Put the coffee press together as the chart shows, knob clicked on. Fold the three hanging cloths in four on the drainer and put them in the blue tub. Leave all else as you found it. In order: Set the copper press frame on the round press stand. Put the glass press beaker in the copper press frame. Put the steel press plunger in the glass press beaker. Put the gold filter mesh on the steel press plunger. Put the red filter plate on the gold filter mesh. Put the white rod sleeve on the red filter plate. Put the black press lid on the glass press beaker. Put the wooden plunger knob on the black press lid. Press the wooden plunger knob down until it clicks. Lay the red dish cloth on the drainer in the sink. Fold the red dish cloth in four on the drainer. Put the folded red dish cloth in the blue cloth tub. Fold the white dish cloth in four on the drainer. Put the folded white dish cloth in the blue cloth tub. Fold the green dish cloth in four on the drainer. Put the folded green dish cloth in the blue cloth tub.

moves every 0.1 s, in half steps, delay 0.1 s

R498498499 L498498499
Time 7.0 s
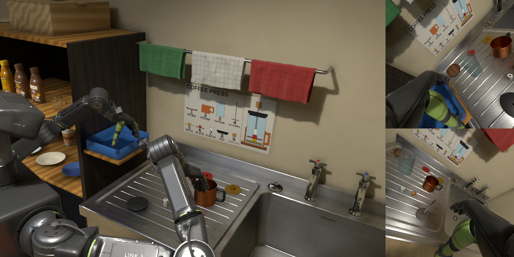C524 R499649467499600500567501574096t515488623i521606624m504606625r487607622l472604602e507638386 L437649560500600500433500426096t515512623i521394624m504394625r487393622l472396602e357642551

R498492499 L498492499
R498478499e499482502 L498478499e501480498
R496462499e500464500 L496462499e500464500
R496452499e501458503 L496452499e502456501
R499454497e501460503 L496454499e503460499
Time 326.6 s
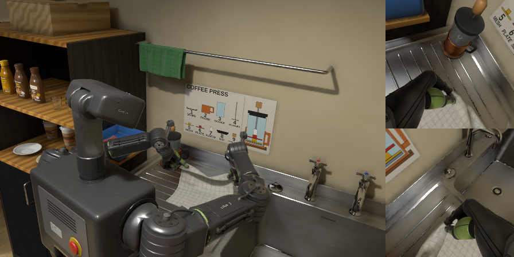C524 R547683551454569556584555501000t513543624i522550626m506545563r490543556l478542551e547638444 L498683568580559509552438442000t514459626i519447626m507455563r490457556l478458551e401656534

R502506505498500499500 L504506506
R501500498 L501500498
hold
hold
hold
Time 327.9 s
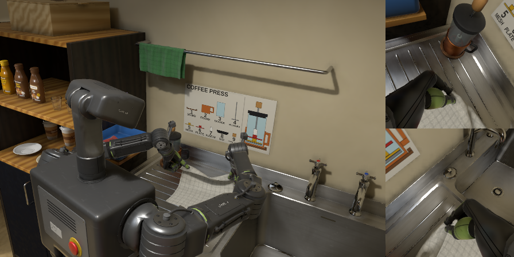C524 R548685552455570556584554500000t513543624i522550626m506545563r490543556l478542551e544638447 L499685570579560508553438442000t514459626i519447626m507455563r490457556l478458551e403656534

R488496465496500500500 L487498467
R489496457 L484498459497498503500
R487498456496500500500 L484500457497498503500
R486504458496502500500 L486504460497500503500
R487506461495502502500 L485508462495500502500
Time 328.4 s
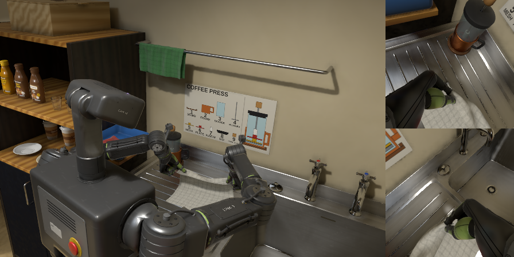C524 R544685542455572554584554498000t513543624i522550626m506545563r490543556l478542551e551638439 L495686560578562507555437445000t514459626i519447626m507455563r490457556l478458551e399658534

R487510461495500502500 L485510462495500502500
R487512463496500500500 L487514463e490502498
R488514465496500500500 L489516463497500501500
R489518463496500500500 L489518463
R488520465496500500500 L488520465497500501500
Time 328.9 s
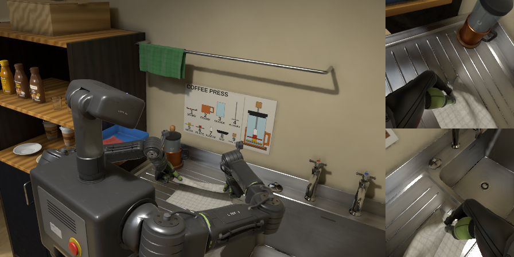C524 R541690532455574551584555495000t513543624i522550626m506545563r490543556l478542551e556640433 L491690550577563505556436447000t514459626i519447626m507455563r490457556l478458551e396660532

R488522465496500500500 L487522467497500501500
R489524468496500500500 L489524468497502501500
R490526470496500500500 L491526469496502500500
R489528472496500500500 L490528470496500500500
R491528473496500500500 L491528473497500503500e496522488
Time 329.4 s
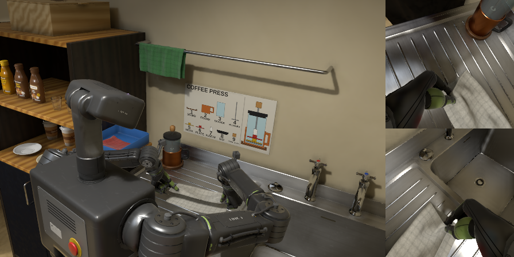C524 R538696525455576548584554492000t512543624i522550626m506545563r490543556l478542551e557643429 L488697543577564503556435449000t514459626i519447626m507455563r490457556l478458551e393662531

R492526476496500499500 L492526476497500501500e498530482
R493522480496500499500 L493522480497500501500e499532480
R494512487 L496512488e501522487
R498502495
hold
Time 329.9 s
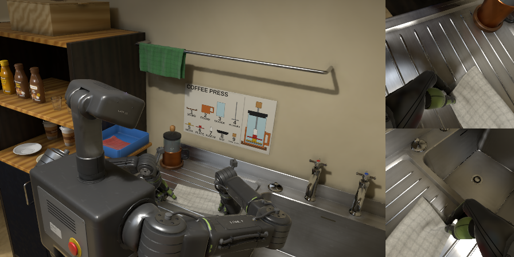C524 R537702520456577546584554491000t512543624i522550626m506545563r490543556l478542551e558646427 L486703538576565502557435450000t514459626i519447626m507455563r490457556l478458551e392669527

hold
L499498497
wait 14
R495498490
R494498483
R495498485
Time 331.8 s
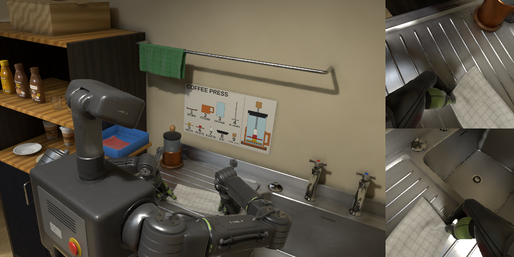C524 R536702519456577546584554491000t512543624i522550626m506545563r490543556l478542551e559646425 L486703538576565502557435450000t514459626i519447626m507455563r490457556l478458551e392669527

hold
hold
hold
Rt504512495i497487494m500500501r500499500 Lt502481494i501517493m500500501r500500501
R501496498t503497499i496500499m500499504r500500503l500500502 L499496497t501498498i498502498m500501504r500502503l500500501
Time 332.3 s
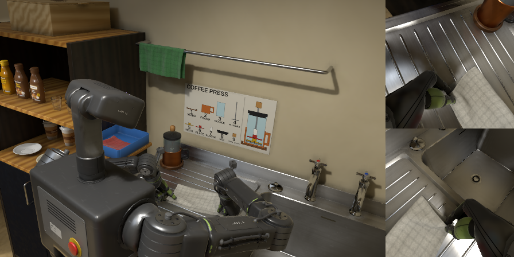C524 R536702518456577546584554491000t511543624i520551626m506545563r490543556l478542551e559646425 L486703538576565502557435450000t514459626i518447626m507455563r490457556l478458551e392669527

R501494498t504479501i497519501m500498508r500497506l501498506 L499494497t501519500i497482500m500501506r501503506l501502506
R501492496t506472501i498527500m500500506r500498508l501498505 L498494499t502522499i497472500m500502508r500502508l501502507
R501494496t503476500i498526499m500500506r500498506l500499503 L496494499t501525498i498475499m500502505r500501506
R504494495t500488499i498513499m500500505r500500504l500500502 L496494500t500513498i499487499m500501504r500500504l500501503
R506494496t500497500i499504500r500500502 L491498501t500506499i500490499m500499503
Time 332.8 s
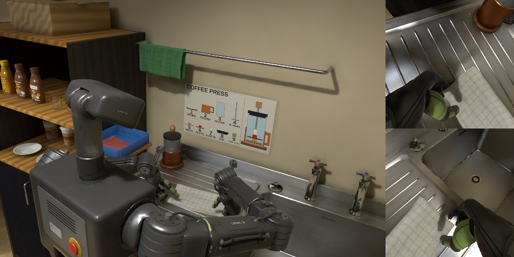C524 R536701518456577546584554491030t515515624i516577625m506543572r490540565l478540557e559645425 L486701538576565502557435450026t515483625i515426625m507458572r490460565l479460558e392669527

R508496495l500500502 L489498502i500492500
R511494494i500501500 L486498503i499492500
R513492494 L486496503i499493501
R516492493i500500499l501499501 L481494504i499493501
R519492490i500499500 L476494506
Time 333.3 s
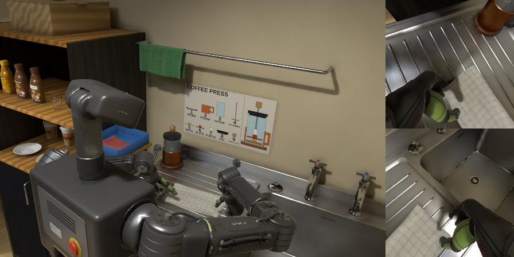C524 R540700516456577546584554491032t515514625i515580625m506543575r490540566l478539559e560644423 L483700540576565502557435450033t515486624i515419625m507457574r490460566l478461559e388667527

R521488489 L476492506
R523484490 L476488506i499498500
R521478491 L478480507i500501500
R519474490 L479474505i500504500
R514468492 L484468502i501504500
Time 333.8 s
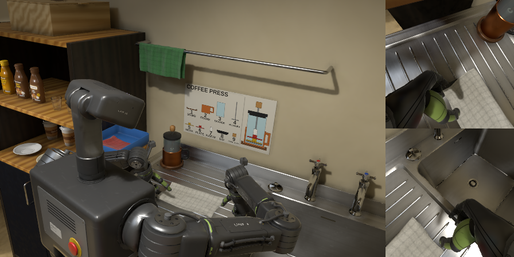C524 R546696514456577546584554491032t515514625i515579625m506543575r490540566l479539560e562642419 L476696542576565502557435450034t515486624i515418626m507457574r490460566l478461559e382664527

R508468495 L490466503
R503478497 L496476500
Li500501500
hold
hold
R497496497t500493500i500507500 L503496499504504501500t500507500i500493500
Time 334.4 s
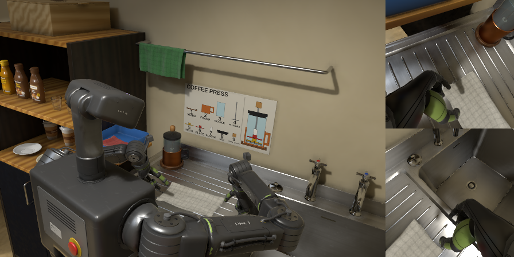C524 R547691514456577546584554491032t515514625i515579625m506543575r490540566l479539560e563640419 L475692542576565502557435450032t515486624i515421626m507457574r490460566l478461559e381662528

R495496496501502498500 L504494500507510505500
R494494498501504496500 L506492500509516510500
R492494499501504496500 L508490501513520511500
R490494498502502494500 L510488502515524512500
R490492498502502494500 L510488502516526515500
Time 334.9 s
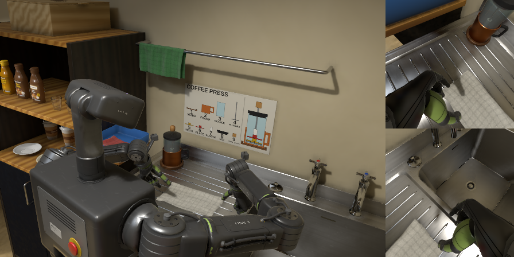C524 R545691514459578547585551489042t515507625i515586625m506543575r490540566l479539560e563639419 L477690543570572497553445435042t515493624i515414626m507457574r490460566l478461559e385660530

R490492498502504494500 L513488501516526515500
R488492498502504494500 L512486502516526513500
R488492498502504494500 L512486502516526515500e517484511
R488492498500504494500 L511488500518528515500e519482512
R488492498500502494500 L513488501518528515500
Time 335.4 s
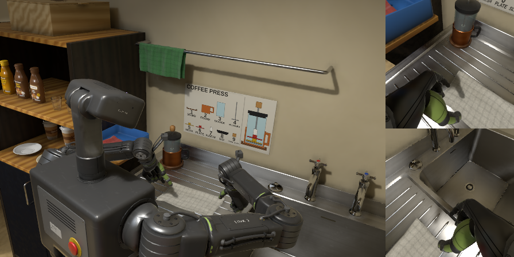C524 R543689514466580550588546487042t515507625i515586625m506543575r490540566l479539560e562638421 L480688544557582492540464416042t515493624i515414626m507457574r490460566l478461559e389657533

R488492498502502494500 L513488501516528515500
R488492498502504494500 L513486501516528513500
R488494498502504494500 L513486501518528514500
R487494499501504496500 L513486501518526515500
R488494498500504496500 L511488500516526515500
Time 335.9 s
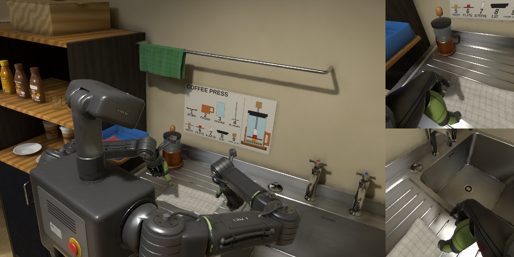C524 R540688514471580552589542485042t515507625i515586625m506543575r490540566l479539560e561638423 L483685545542590492520483403042t515493624i515414626m507457574r490460566l478461559e394654535

R488494498500504494500 L511488500516526515500
R488494498502504494500 L513488501516526515500
R488494498502502494500 L513488501518528515500
R487496499502502494500 L513488501518528514500
R487496499500504494500 L513490499516528513500
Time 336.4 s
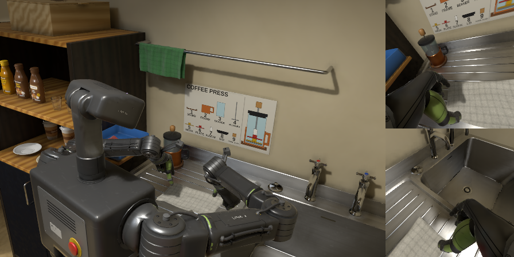C524 R537687514477581554591538483042t515507625i515586625m506543575r490540566l479539560e560638425 L486683546529596497497498400042t515493624i515414626m507457574r490460566l478461559e397651536

R487496499500504494500 L513490499514528514500
R484496498503504493500 L514494501509530510500e500484504
R481496499504506491500 L518496503504532506500
R478498500502506490500 L518498503502534505500
R478500500501506492500 L518500503502534505500
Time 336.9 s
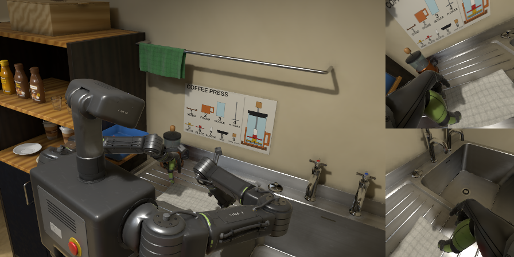C524 R533686515486582556593530478042t515507625i515586625m506543575r490540566l479539560e557637431 L490682547518598498465505406042t515493624i515414626m507457574r490460566l478461559e398647537

R481500499501506492500 L518500503500534504500
R479500498504506491500 L518500503500536504500
R478502500504506491500 L521500502500536504500
R478502500502506490500 L521500502500534504500
R478502500501506492500e480492529 L521500502502534505500
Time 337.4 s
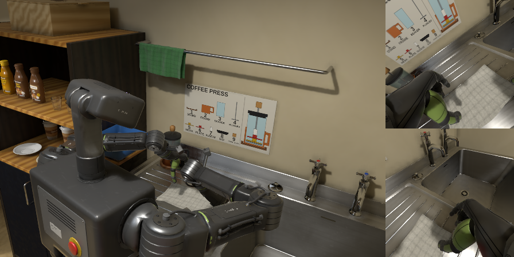C524 R527687515497581558594523473042t515507625i515586625m506543575r490540566l479539560e553638437 L496683548512599493436502423042t515493624i515414626m507457574r490460566l478461559e398646537

R478502500503506493500e480484529 L521500502502534505500
R479502498502506490500e482490525 L521500502500534504500
R479504498502506490500e479492526 L521500502500534504500
R478502500504506491500e476488529 L519500501502534505500
R478502500504506491500e476490527 L519500501502536505500e523490502
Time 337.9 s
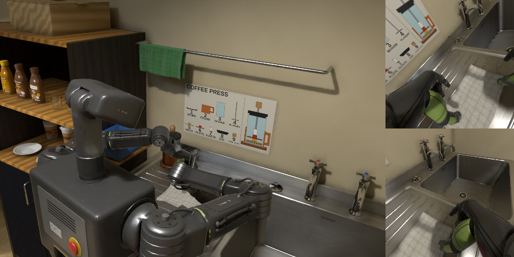C524 R522688516507580560594515468042t515507625i515586625m506543575r490540566l479539560e547635445 L501684549504600492414499448042t515493624i515414626m507457574r490460566l478461559e403644538

R479504498501506492500 L522500500500536504500
R479502498501506492500 L521500502502534505500
R480504501502506490500 L522502500502534505500
R480504503502506490500 L522500500500534504500
R480506503501506492500 L519500501500534504500
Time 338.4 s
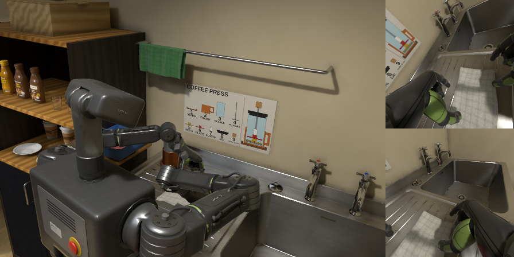C524 R517690517518578560593507463042t515507625i515586625m506543575r490540566l479539560e540636451 L507685550496600492402495479042t515493624i515414626m507457574r490460566l478461559e411643538

R479506505503506493500 L519502501502534505500
R476508508504504491500 L516508502503534503500
R473510513503504493500e464528520 L513516501502536501500
R469516520501504496500e458540520 L506528502500536496500
R464522527501502496500e453534520 L503536503498534493500
